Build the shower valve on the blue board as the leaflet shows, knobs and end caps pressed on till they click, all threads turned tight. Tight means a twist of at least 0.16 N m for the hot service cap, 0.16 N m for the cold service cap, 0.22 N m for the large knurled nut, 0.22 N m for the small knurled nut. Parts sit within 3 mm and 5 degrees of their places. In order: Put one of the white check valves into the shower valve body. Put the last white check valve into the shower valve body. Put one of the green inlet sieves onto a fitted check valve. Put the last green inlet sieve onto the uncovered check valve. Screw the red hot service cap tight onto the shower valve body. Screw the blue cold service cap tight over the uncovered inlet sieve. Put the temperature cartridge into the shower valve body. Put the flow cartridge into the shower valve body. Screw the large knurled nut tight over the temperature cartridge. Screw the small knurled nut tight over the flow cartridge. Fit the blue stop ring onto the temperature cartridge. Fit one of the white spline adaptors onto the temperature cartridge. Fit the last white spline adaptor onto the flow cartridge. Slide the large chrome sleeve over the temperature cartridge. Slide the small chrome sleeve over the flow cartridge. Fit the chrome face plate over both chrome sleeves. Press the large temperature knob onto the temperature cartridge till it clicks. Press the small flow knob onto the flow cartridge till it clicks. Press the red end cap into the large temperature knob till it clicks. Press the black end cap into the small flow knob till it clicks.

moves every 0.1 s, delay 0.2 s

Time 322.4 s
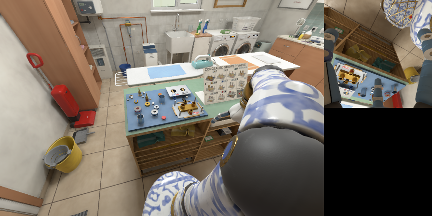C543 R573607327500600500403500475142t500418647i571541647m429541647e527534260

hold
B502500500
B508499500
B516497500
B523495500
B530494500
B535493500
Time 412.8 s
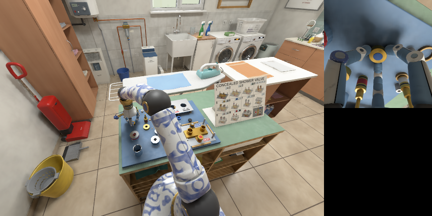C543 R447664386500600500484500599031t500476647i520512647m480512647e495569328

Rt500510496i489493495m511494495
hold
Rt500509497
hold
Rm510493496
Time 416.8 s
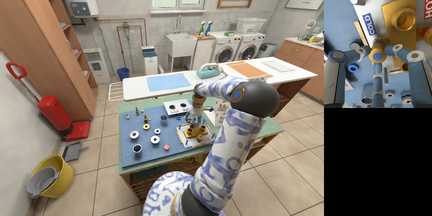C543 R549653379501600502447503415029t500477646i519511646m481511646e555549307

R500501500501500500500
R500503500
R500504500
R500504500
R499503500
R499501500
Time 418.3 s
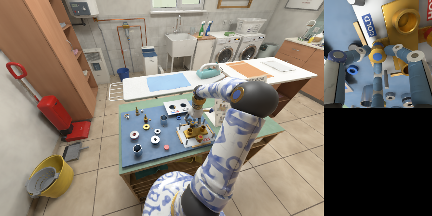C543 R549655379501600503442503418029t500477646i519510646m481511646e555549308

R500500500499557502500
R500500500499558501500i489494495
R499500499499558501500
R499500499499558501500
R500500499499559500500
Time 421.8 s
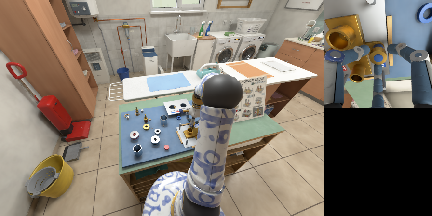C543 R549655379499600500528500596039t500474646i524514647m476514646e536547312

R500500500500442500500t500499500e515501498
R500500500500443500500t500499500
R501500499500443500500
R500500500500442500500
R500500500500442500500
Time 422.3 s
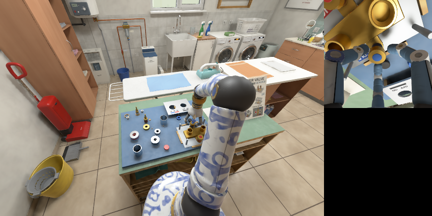C543 R549655379500600500426500567040t500472646i524514647m476514646e543547311

R500500500500442500500
R500500500500442500500
R500500500500443500500t500502500i498499500m501499500
R500500500500443501500t500505500i496497500m503498500
R501500500499447501500
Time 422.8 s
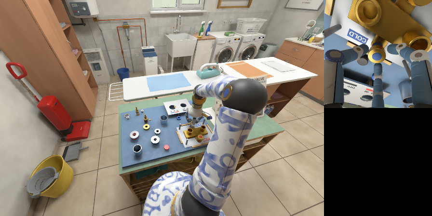C543 R549655379500600500408500462040t500472646i524514647m476514646e550549310

R501500500500467500500t500499500i496497500m503498500
Rt500498500i496498500m504498500
R499500499500499500500i499500500
Rt500503500i497499499m501500500
R500500500500504500500t500506498i493497497m505498498
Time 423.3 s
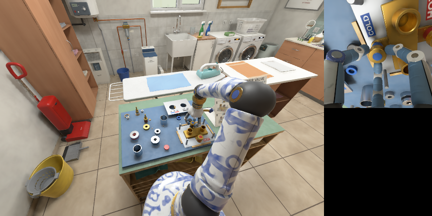C543 R549655379499600500447500415033t500473647i520511647m480511646e556550310

R500500500500525500500t500506498
R499500500500547500500t500506498i492496497m506496497
R499499500500556499500t500507498i491496496m507495497
R500499500500558499500t500508497i489495495m508494496
R500499500500558500500t500509497i488495495m510494496
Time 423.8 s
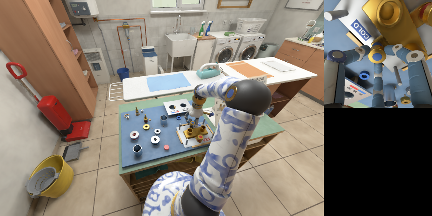C543 R549656379499600500414499450030t500475646i519510646m481511646e553549310

R500499500500557500500t500510496i487494494m511493494
R500499500500558499500m512493494
R500499500500558499500
R500499499500557500500
R500499499500558500500e492499501
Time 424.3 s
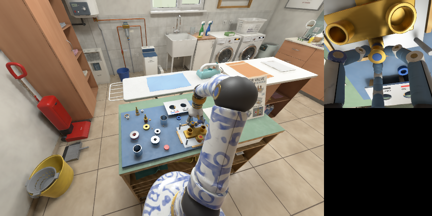C543 R549656379500600500417500556029t500476646i518510646m481511646e545548311

R500499499500557500500
R500499499500558500500
R499499499500558500500
R499499499500558500500
R499499499500557500500
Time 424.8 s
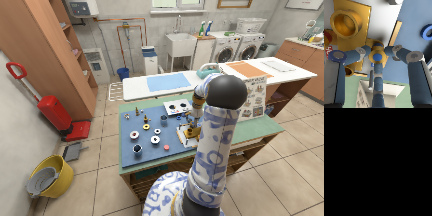C543 R549656379500600500526500597029t500477646i518511646m481512646e538547312

R499499499500558500500
R499499499500558500500
R498499499500557500500
R498499499500558500500
R498499499500558500500i486493494m512490494
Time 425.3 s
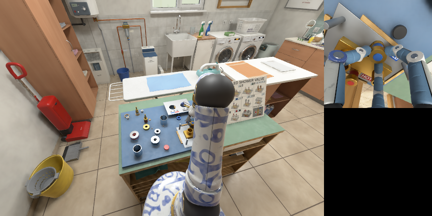C543 R550656379500600500595500530029t500477646i518511646m481512646e532547313

R498499499499558500500
R498499499499558500500t500506497i489494495m509493495
R498499500500558500500t500502499i496498498m503498498
R498499500500549500500t500499500i500500499m499501500
R498499500500508500500t500499500i500501500m498501500
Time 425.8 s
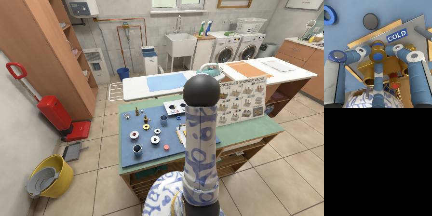C543 R550656379500600500560500420030t500477646i520512647m482513646e523549316

R499500499500464500500t500498500i500501499m498500500
R500500499500445500500t500497500i500500499m497501500
R500500500500442500500t500498500i501499499
R499500501500442500500
R500500500500443500500
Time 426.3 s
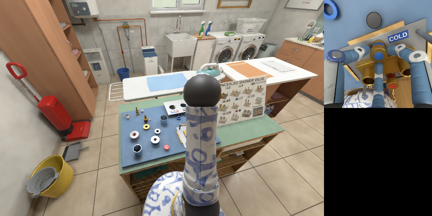C543 R549656379500600500587500451035t500475646i522514646m479514646e525548315

R501500500500443501500
R501499500500443501500i501500500
R500499500500442500500t500499500i502500500m499500500
R500500499500442500500e515499497
R500500500499443500500t500498501m498499501
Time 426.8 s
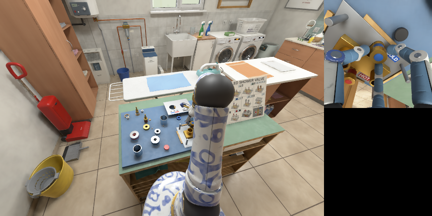C543 R549656379500600500582500557037t500474646i523514646m478515646e532547313

R500500500499443500500
R500500500500442501500
R501500500500442501500
R500500500500442500500
R500500500499442500500
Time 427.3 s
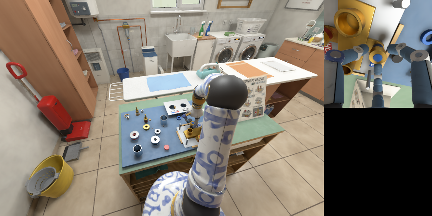C543 R549656379500600500484500599040t500472647i524514646m476514647e539547312

R500499500499443500500
R500500500500443501500
R500500500500443501500
R501500500500442500500
R500500500500442500500
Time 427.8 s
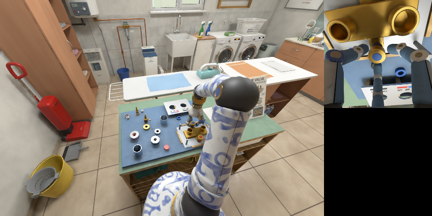C543 R549656379500600500404500528040t500472647i524514646m475514647e546548311

R500500500500442500500t500503500i498499501m503498500e517505498
R500500500500442500500t500506500i496498501m505497500
R500500499499447500500m505497500
R500500500500467500500t500505500i495497500m505498500
R500500500t500503498i496498498m504498498
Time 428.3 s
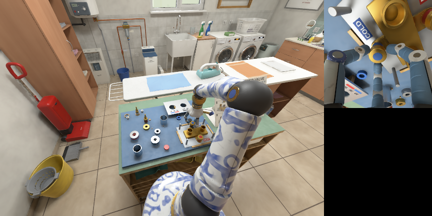C543 R549656379500600500439500420033t500476647i521512647m479512647e555550310

R499500499500499500500t500507497i492495496m509495496
Rt500511495i488492493m514493493
R500500500500504500500t500514494i485491492m516492492
R500499500500525500500t500516493i484490491m517491491
R500499500500547500500i483491491m517490490
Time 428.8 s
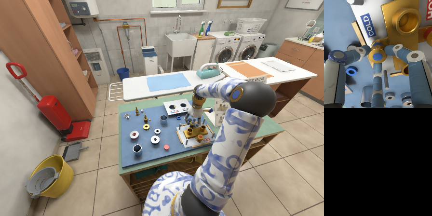C543 R549656379500600500446500416029t500476647i519511646m481510646e556550309

R500499500500556500500m517489490
R500499500500559500500
R500499499500558500500
R499499499500557499500m516488490
R499499499500557499500
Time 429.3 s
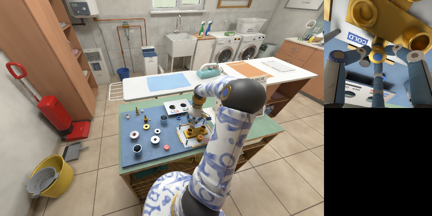C543 R549656379500600500400500493028t500477646i519510646m482511646e550549310

R499499499500558500500
R499499499500558500500
R499499499500558500500
R499499499500558500500
R499499499500558500500
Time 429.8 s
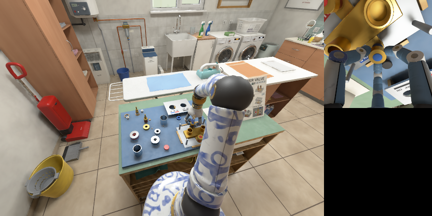C543 R549656379500600500450500586028t500477646i518511646m481511646e543548312

R499499499500558499500
R499499499500557499500
R499499499500558500500
R499499499500558500500
R499499499500558500500m518486490
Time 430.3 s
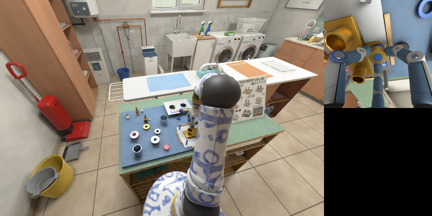C543 R549656379500600500556500583028t500478646i518512646m480511646e536547313

R499499499500558500500
R498499499500557500500
R498499499499558499500
R498499499499558499500e490501502
R498499499500557500500t500510496i487492494m513489493
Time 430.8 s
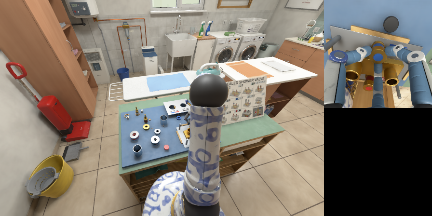C543 R549656379500600500599500485028t500478646i519512646m481511646e529548314

R498499499500558500500t500504499i495497498m504496498
R498499500500549499500t500499500i500501500m499500500
R498499500500508500500i500501500m498501500
R499499499500464500500t500498500i500501500m498500500
R500500500500445500500t500498500i500500499m497501500
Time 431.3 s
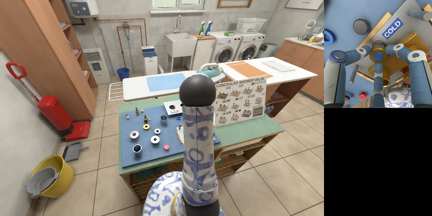C543 R549656379500600500545500411031t500477647i522512647m481512646e523549316

R500500500500442500500t500497500i501500499
R500500500500442501500i501500499m498501500
R500500500500443501500
R500500500500442500500
R500500500500442500500m499501500
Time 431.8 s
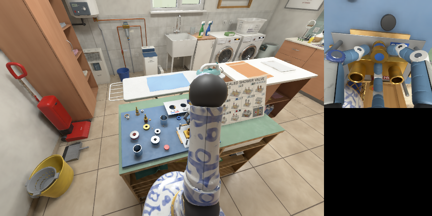C543 R549656379500600500600500494037t500474646i523514646m478513646e529548314

R500499500500442501500t500499500i501500501
R501499500499443501500
R501500500500442500500m499500500
R500500500500442500500
R500500500500442501500
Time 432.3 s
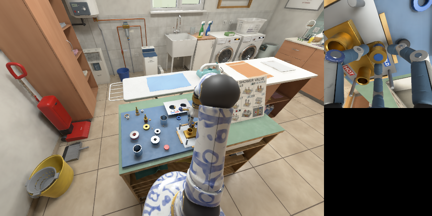C543 R549656379500600500549500587039t500473646i524514647m477514646e535547313

R500500500500443501500
R500500500500442500500
R500500500500443500500
R500500500499443500500
R500500500499443500500e516503498
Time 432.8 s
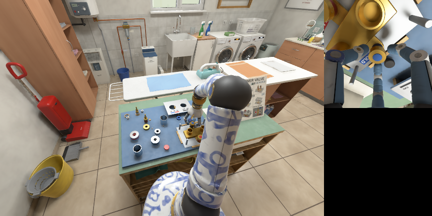C543 R549656379500600500442500582039t500473646i524514647m476514646e542547312

R500500500500443501500
R501500500500442501500
R500500499500443500500
R500500500500442500500t500503500i498498500m502499500
R500500500500443501500t500505500i496497500m504498500
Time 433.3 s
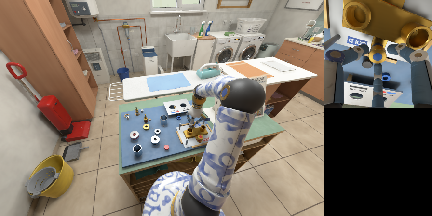C543 R549656379500600500401500484039t500473646i524514647m476514646e550549311

R500500500499446501500i496497500
R500500500500466500500t500505500i495497500m504498500
Rt500501500i499499500m502499500
Rt500506497i492495496m507496497
Rt500512494i486491492m513492493
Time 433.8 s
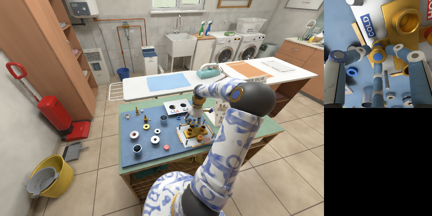C543 R549656379500600500447500415031t500476647i520512647m480512647e556551310

R500500500500504500500t500518492i479487488m520489489
R499499499500521500500t500514494i484489491m516491492
R499499499500539500500i484489491
R500499499500547500500t500515493i482489490m516491491
R500499499500549500500t500518492i479488488m518489490
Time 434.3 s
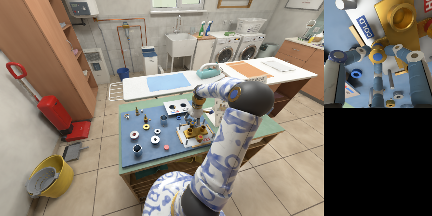C543 R549656379500600500430500429028t500477646i519511646m482511645e555550310

R500499499500549499500t500520491i477487487m520488488
R500499499500549499500t500520490i477486485m522487487
R500499499500548500500
R499499499500548500500t500520490i478485486
R499499499500549500500
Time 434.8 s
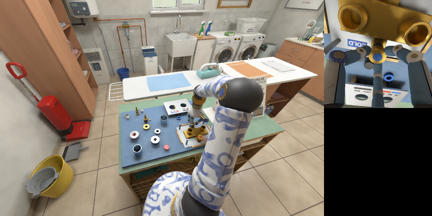C543 R549656379500600500401500514027t500477646i518511646m481510645e548548311

R499499499500549500500
R499498499500548500500
R499498499500549500500
R499499499500549500500
R499499499500547500500
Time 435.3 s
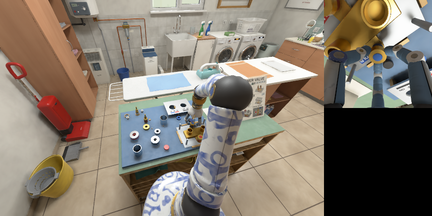C543 R549656379500600500452500588027t500478646i518511646m481511646e542548312

R499498499500534500500
R499498499500521500500
R498498499500516500500
R498498499500514500500
R499499499500514500500
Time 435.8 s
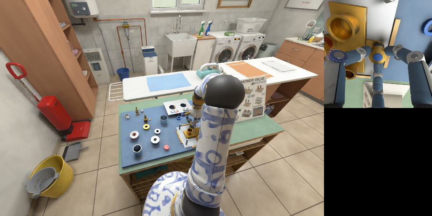C543 R549656379500600500516500599027t500478646i518511646m481511646e538547312

R498498499500515500500
R498498499500515500500
R498499499500514500500
R499498499500514500500
R499498499499515500500t500519491m521483486
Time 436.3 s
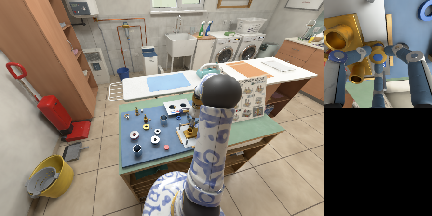C543 R549656379500600500543500590027t500478646i519510646m482513646e536547313

R498498499500515500500
R498498499500514500500
R498499499500514500500i475488486m520481486
R499499499500514500500
R499498499500511500500i475489486m519479486
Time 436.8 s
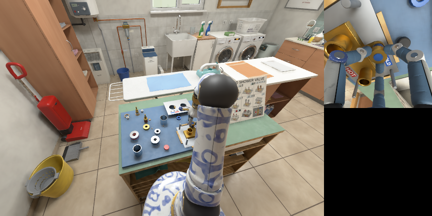C543 R549656379500600500566500575027t500479646i520508646m483514646e534547313

R498499500500507500500
R500500500500499500500i474490485m518478486
R500499499500497500500
hold
Ri473491485
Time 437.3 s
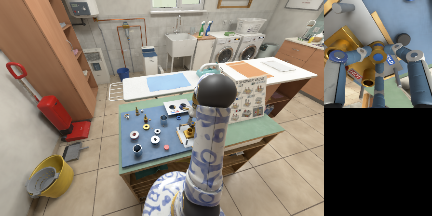C543 R550656379500600500573500568027t500479646i520509646m483513646e534547314

Rm518478485
hold
R500499499500503500500
R500499499500505500500i473491485m517477485
R500499499500505500500
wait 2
